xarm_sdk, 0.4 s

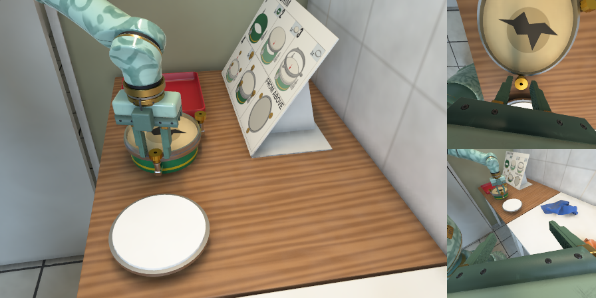R 361 -187 276, 35 81 -47, 94 -34 11, 110. L 429 393 78, 1 1 -100, 100 -8 1, 36. Base. Camera 570 -143 504, -1 79 -62, 100 2 0
right.set_servo_cartesian([360.8, -186.6, 275.9, 166.9, -61.2, 81.8])
right.set_gripper_position(850)
left.set_servo_cartesian([428.7, 392.7, 77.7, 179.5, -0.6, 85.5])
left.set_gripper_position(280)
base.move(0.0, 0.0, 0.0)

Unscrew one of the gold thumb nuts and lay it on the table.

right.set_servo_cartesian([360.7, -186.6, 276.0, 166.8, -61.2, 81.9])
left.set_servo_cartesian([429.2, 392.4, 77.8, 179.9, -0.7, 35.9])
